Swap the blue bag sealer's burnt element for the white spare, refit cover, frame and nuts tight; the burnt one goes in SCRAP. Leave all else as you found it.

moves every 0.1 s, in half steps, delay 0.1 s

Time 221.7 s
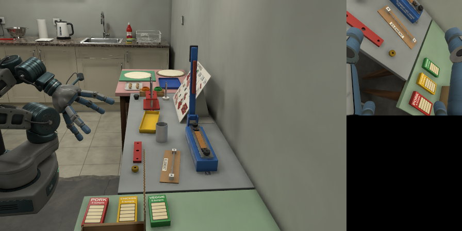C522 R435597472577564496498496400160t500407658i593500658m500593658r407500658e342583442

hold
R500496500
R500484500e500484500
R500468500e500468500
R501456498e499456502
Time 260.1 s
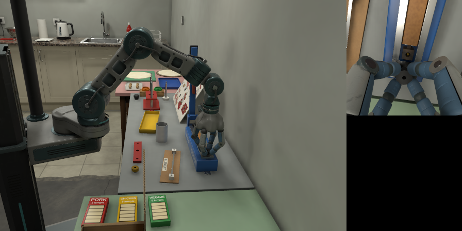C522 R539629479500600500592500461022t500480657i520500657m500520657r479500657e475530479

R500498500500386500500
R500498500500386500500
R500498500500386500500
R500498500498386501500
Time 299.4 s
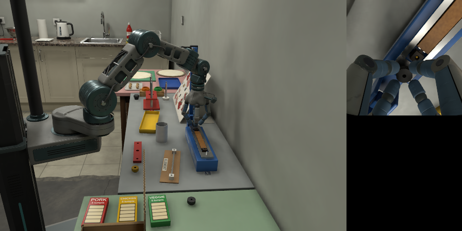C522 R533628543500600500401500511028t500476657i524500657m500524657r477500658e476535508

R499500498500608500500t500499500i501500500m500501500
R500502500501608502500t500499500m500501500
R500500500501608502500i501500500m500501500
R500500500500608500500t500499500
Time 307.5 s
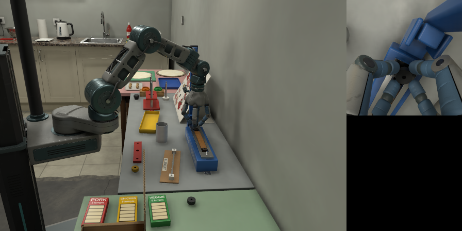C522 R533629543500600500598500482026t500477657i523500657m500523657r477500657e477531511

R500500500500408500500t500502499i497500499m500497499r504500498
R500500500500396500500t500506497i492500496m500492496r510500495e500510492
R500500500500390500500t500510496i487500493m500487493r516500493
R499500498500388500500t500510496i486500493m500486493r516500493
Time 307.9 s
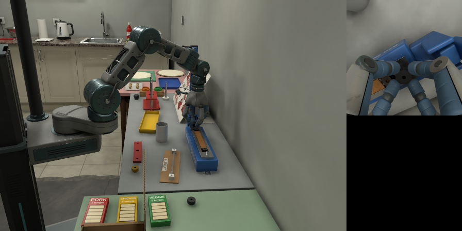C522 R533629543500600500590500543024t500478657i521500657m500521657r478500657e477532510

R500500500500388500500
R500498500500390500500
R500498500500390500500
R500500500500388500500
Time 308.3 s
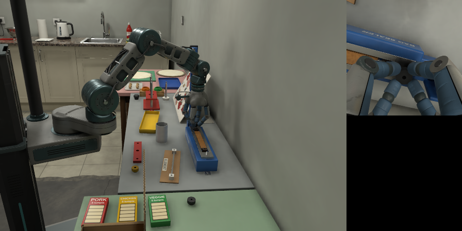C522 R533629543500600500529500596022t500479657i521500657m500521657r479500657e477533509

R500500500500388500500e498510494
R500500500500390500500
R500498500500390500500
R500500500500388500500
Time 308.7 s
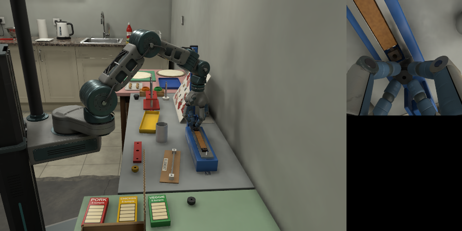C522 R533629543500600500450500586022t500479657i521500657m500521657r479500657e477535509

R500500500502388499500
R500498500502390499500
R500500500499390498500
R500500500499396498500
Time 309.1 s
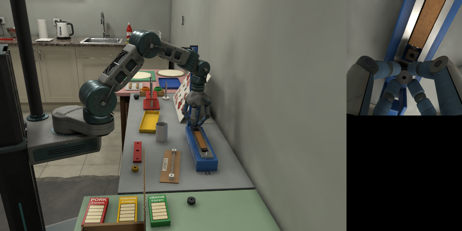C522 R533629543499600500402499522022t500479657i521500657m500521657r479500657e477535508

R500498500500434500500e499508496
hold
R500500500500496500500t500507497i489500495m500489495r512500495
Rt500505498i491500496m500491496r510500496
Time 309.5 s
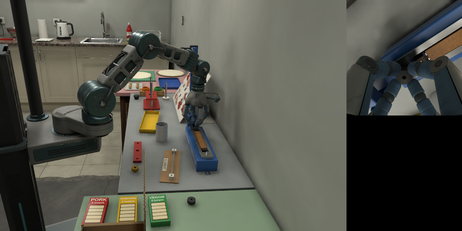C522 R533629543500600500404500472022t500479657i521500657m500521657r479500657e476536508

hold
R500498500500502500500t500504498i493500497m500493497r508500497
R500498500500508500500t500502499i498500499m500498499r503500499
R500496500500518500500t500499500i501500500m500501500r499500500
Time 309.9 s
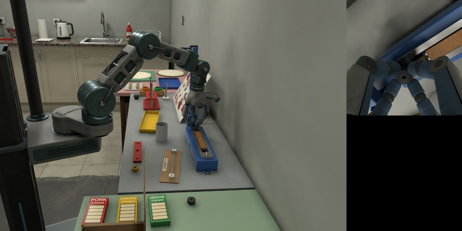C522 R533629543500600500404500472023t500479657i521500657m500521657r479500657e476536508

R500496500500542500500t500497500i503500500m500503500r497500500
R500496500500568500500
R500498500500590500500
R498500501500602500500r499500500
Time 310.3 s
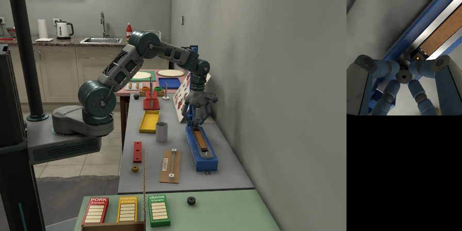C522 R533628543500600500400500502028t500476657i523500657m500524657r476500658e476535508

R500502500500606500500t500499500i501500500m500501500r499500500
R501500502500606500500e501498502
R500500500500608500500r499500500
R499500498500608500500
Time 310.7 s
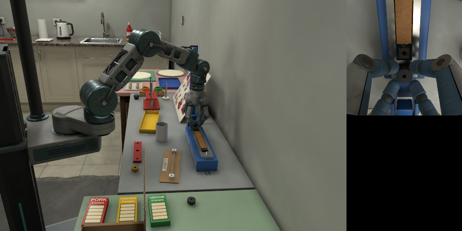C522 R533628543500600500430500571030t500475657i525500657m500525657r475500658e476534508

R500500500501608502500
R501500502501608502500
R500500500500608500500e500500500
R500498500500606500500
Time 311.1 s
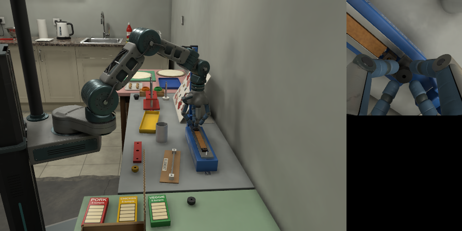C522 R533628543500600500503500600031t500475657i525500657m500525657r475500658e477533509

R499498498500606500500
R500500500500608500500
R501500502500608500500
R500500500501608502500
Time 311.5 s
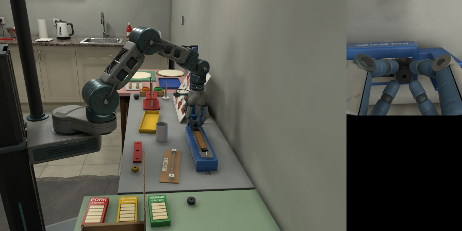C522 R533628543500600500574500567031t500475657i525500657m500525657r475500658e477532510

R500500500501606502500e502500501
R500500500500602500500
R498502499500574500500
R498504501500542500500
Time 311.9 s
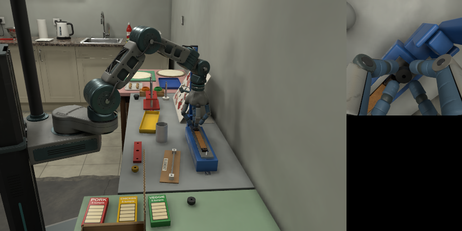C522 R533628543500600500600500495031t500475657i525500657m500525657r475500658e477531510

R502504499500518500500
hold
hold
hold
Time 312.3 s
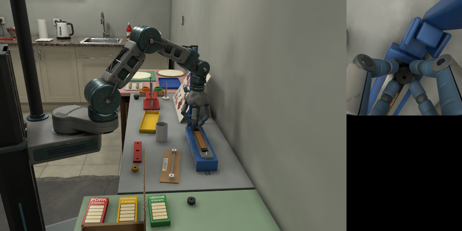C522 R533629543500600500597500476031t500475657i525500657m500525657r475500658e477531511

R500498500500494500500t500504501i496500501m500496501r505500500
R500498500500482500500
R500500500500456500500t500505500i496500500m500496500r505500500
R500500500500432500500t500501499i499500499m500499499r501500499
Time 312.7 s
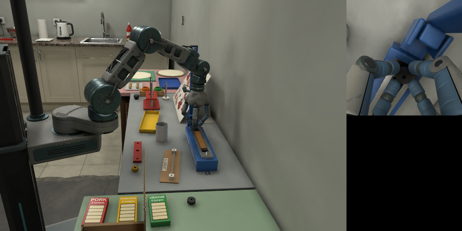C522 R533628543500600500599500486026t500478658i522500658m500523658r477500658e477531511

R500500500500410500500t500505498i493500497m500493497r507500497
R500500500500396500500t500508496i487500494m500487494r513500494
R500498500500390500500t500510495i484500492m500484492r516500492e498508492
R500498500500388500500i485500493
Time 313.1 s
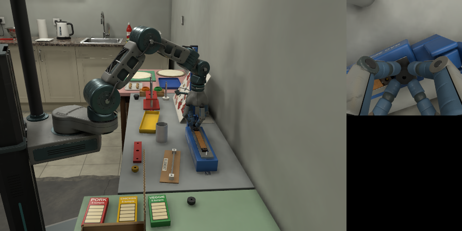C522 R533629543500600500585500552022t500479657i521500657m500521657r479500657e477532510

R500498500500388500500
R500496500500390500500
R500496500500390500500
R500496500500388500500
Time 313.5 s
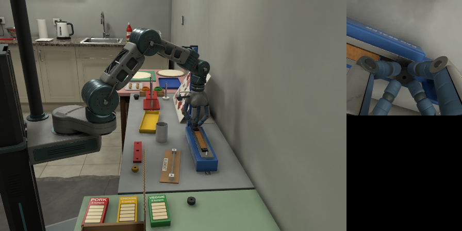C522 R533629543500600500519500598022t500480657i520500657m500521657r479500657e477533509

R500496500500388500500e496508493
R500496500502390499500
R500494500502390499500
R500496500500388500500
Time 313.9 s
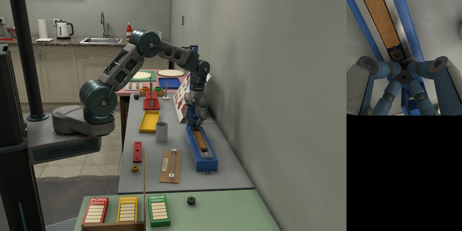C522 R533629543499600500441499581022t500480657i520500657m500521657r479500657e477535508

R498494501499388498500
R498494501499390498500
R500500500500390500500
R500502500500396500500
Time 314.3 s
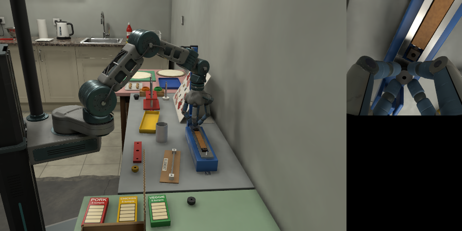C522 R533628543500600500401500511022t500480657i520500657m500521657r479500657e476535508

R500500500500434500500e499508496
hold
hold
hold
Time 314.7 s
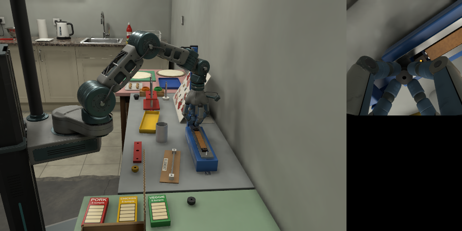C522 R533628543500600500404500472022t500480657i520500657m500521657r479500657e476536508

R499496498
R499492498
R500486500
R500478500
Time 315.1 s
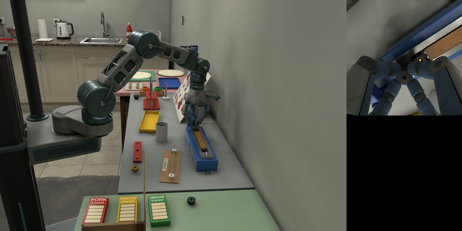C522 R533627543500600500404500472022t500480657i520500657m500521657r479500657e476535507

R495464495500502500500
R483456484500508500500
R456472461500524500500
R430496437500538500500
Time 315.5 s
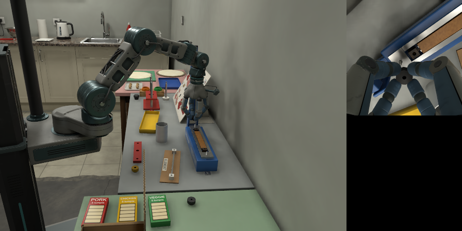C522 R530619541500600500403500477022t500480657i520500657m500521657r479500657e473532505

R414516425500546500500
R411526421501548502500
R411530421501550502500
R411530419501550502500
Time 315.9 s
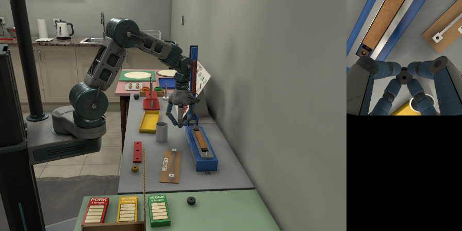C522 R512623525500600500401500511022t500480657i520500657m500521657r479500657e459524493

R409530420501548502500
R411534421499548502500
R417542428499544502500e449494458
R428550435501538502500
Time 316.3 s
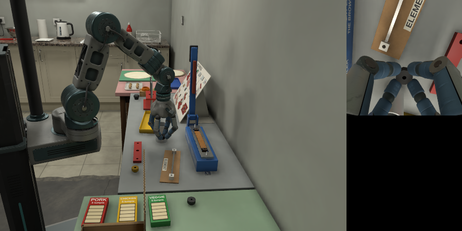C522 R493630508500600500411500546022t500480657i520500657m500521657r479500657e445519482

R453556457500526500500
R481554483498512501500
R495544497
R499528498
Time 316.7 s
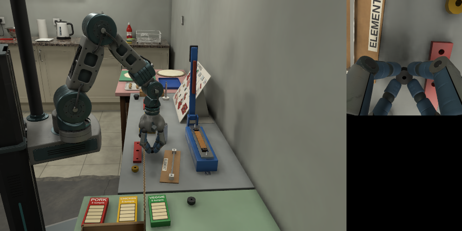C522 R484642500500600500420500560022t500480657i520500657m500521657r479500657e443520479

R499516498
R500508500
hold
hold
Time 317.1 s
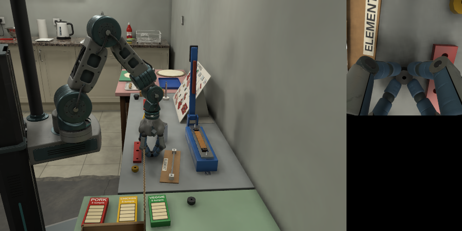C522 R484645500500600500420500560022t500480657i520500657m500521657r479500657e446522481

Rt500506498i488500495m500489495r511500495
Rt500502499i496500498m500496498r504500498
Rt500499500i501500500m500501500r499500500
Rt500497500i503500500m500503500r497500500
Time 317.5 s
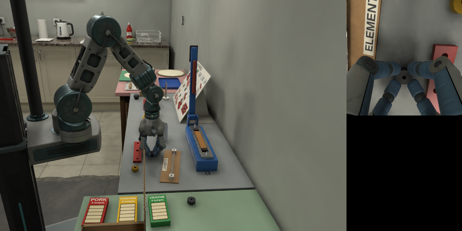C522 R484645500500600500420500560023t500479657i521500657m500521657r479500657e446522481

Rt500495500i505500500m500505500r495500500
Rt500482500i518500500m500518500r482500500
Rt500478500i523500500m500522500r478500500
Rt500483500i518500500
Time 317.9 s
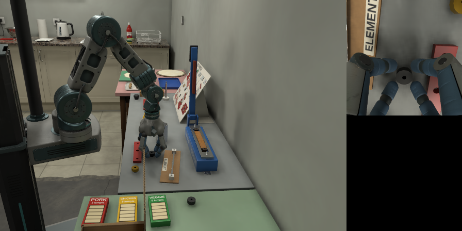C522 R484645500500600500420500560046t500467657i532500658m500532657r468500657e446522481

Rr491500500
hold
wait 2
R500496500
R500490500
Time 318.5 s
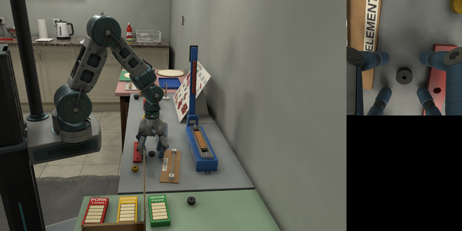C522 R484645500500600500420500560072t500454657i545500658m500545657r455500657e446522481

R500482500
R504466501500504500500
R514450504500512500500
R544444510500540500500
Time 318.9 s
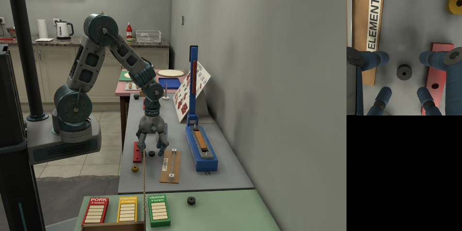C522 R485641500500600500420500561072t500454657i546500658m500546657r455500657e443520480

R578446517501568502500
R602458521501588502500
R611470525500598500500
R613476526500602500500e574528527
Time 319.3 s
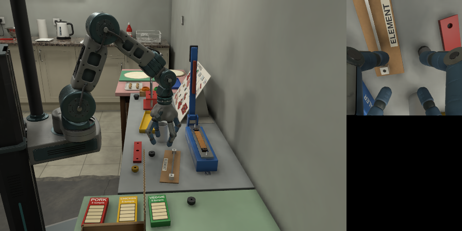C522 R499629503500600500455500589072t500454657i546500658m500546657r455500657e447520480

R613476526500602500500e574530527
R608478521499600498500e573530529
R602478523499592498500
R580482519499572498500
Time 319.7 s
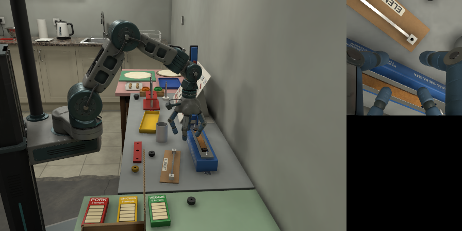C522 R523624508499600500528500596072t500454657i546500658m500546657r455500657e463526486

R555488511499550498500
R526494505499526498500
R509498502
hold
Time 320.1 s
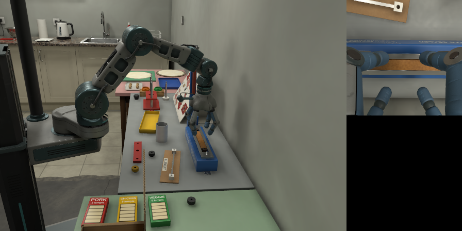C522 R536621511500600500563500577072t500454657i546500658m500546657r455500657e472530491

R500500500502500499500
hold
R499500498500500500500
hold
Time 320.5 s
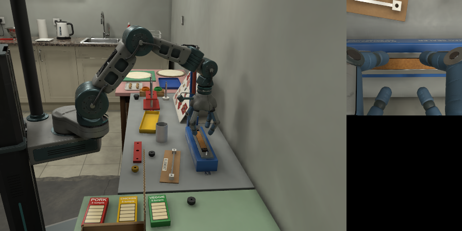C522 R536621511500600501564500577072t500454657i546500658m500546657r455500657e472530490

R498500501
R498502501
R500518500
R501534502
R501542502
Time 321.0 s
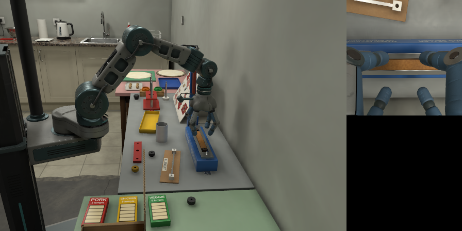C522 R536623511500600500564500577072t500454657i546500658m500546657r455500657e473530491

R500540500
R500526500
R500514500
hold
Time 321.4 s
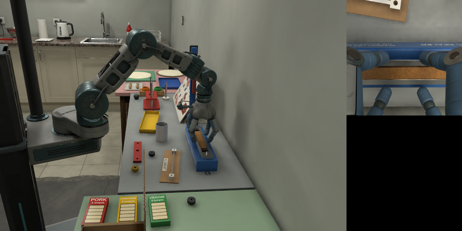C522 R536631511500600500564500577072t500454657i546500658m500546657r455500657e475533492

R500502500
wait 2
Rt500504500i495500500m500496500r505500500
hold
Rt500504500i495500500m500496500r505500500
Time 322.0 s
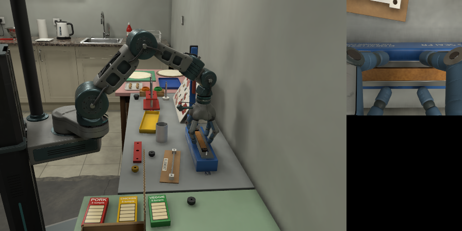C522 R536632511500600500564500577071t500455657i545500658m500545657r456500657e475533492

Rt500504500i495500500m500496500r505500500
Rt500504500i495500500m500496500r505500500
R500500500t500504500i495500500m500496500r505500500
Rt500501501i499500500m500496501r501500500
Rt500501500i497500499m500499500r502500499
Rt500505498i491500497m500493498r509500497
Rt500509497i484500495m500487495r516500495
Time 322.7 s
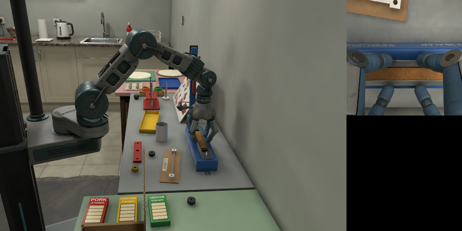C522 R536631511500600500564500577059t500461657i539500658m500539658r461500658e475533492

Rt500512496i480500494m500483494r519500494
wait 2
R500498500
R500494500
R500488500
R500482500
R500474500
